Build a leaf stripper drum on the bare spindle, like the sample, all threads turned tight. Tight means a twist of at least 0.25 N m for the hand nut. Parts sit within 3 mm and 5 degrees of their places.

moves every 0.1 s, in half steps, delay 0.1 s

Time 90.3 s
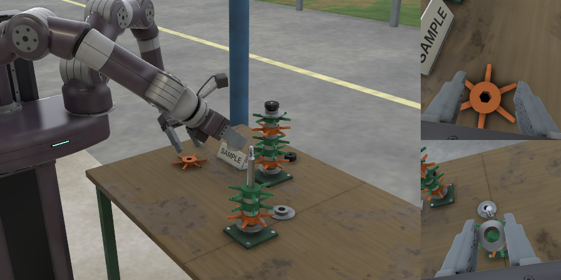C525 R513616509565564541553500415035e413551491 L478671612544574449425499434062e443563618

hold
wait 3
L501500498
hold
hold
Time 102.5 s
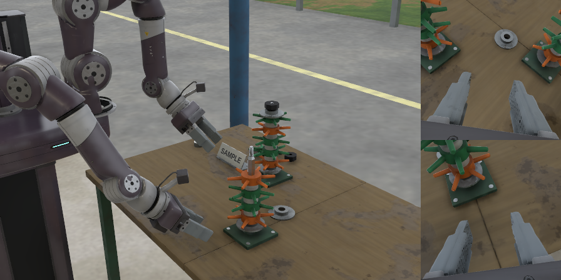C525 R493664491571564529538500407050e410573483 L498647566568570478470500405050e452537573

L468526615501460498500
L471526614501462498500
L472526617501462498500
L477528617502460496500
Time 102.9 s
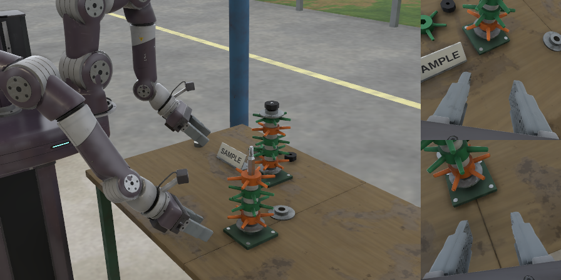C525 R493663491571564529538500407050e410573483 L491654593573569499499499400050e445545588

L478528618502460496500
L479528616501460498500
L483528618503460499500
L485528617503460497500
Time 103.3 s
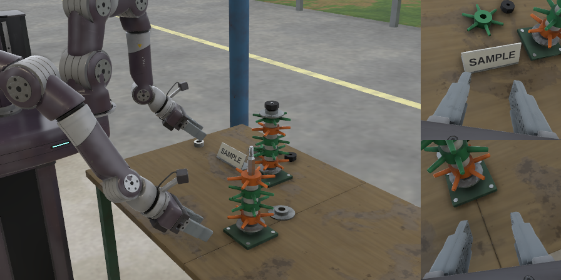C525 R493663491571564529538500407050e410573483 L488659614572567517524499403050e442551596

L488528616502460496500
L491530615502460496500
L493530609503462499500
L495528601503464499500
